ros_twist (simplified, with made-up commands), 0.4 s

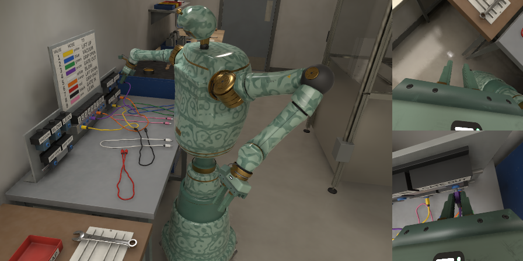R 237 -785 169, 41 -26 -87, -53 -85 0, 16. L 189 480 153, 50 0 -87, -1 -100 0, 25. Base. Camera 595 1110 827, -39 -79 -47, -91 41 5

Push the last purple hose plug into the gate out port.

right_twist: {linear: {x: 0.024, y: -0.015, z: 0.001}, angular: {x: 0.00, y: 0.00, z: 0.00}}
right_gripper: {position: 0.000}
left_twist: {linear: {x: 0.000, y: 0.000, z: 0.000}, angular: {x: 0.00, y: 0.00, z: 0.00}}
left_gripper: {position: 0.025}
cmd_vel: {linear: {x: 0.000, y: 0.000}, angular: {z: 0.000}}
